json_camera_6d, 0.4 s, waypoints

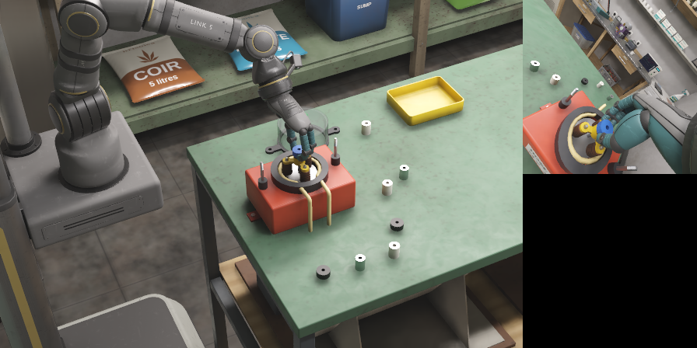R 71 -45 1651, 5 76 65, 54 53 -65, 16, tips 12 25 104, 20 54 105, 5 54 105. Base. Camera 1173, -5 -76 -65
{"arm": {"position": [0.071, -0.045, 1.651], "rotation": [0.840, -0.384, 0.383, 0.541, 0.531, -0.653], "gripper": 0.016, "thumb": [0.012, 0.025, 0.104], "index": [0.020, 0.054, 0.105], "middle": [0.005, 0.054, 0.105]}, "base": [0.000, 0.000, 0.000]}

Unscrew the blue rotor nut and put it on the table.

{"arm": {"position": [0.070, -0.046, 1.650], "rotation": [0.655, -0.517, 0.551, 0.755, 0.402, -0.519], "gripper": 0.001, "thumb": [0.016, 0.050, 0.094], "index": [0.018, 0.042, 0.101], "middle": [0.004, 0.040, 0.099]}, "base": [0.000, 0.000, 0.000]}
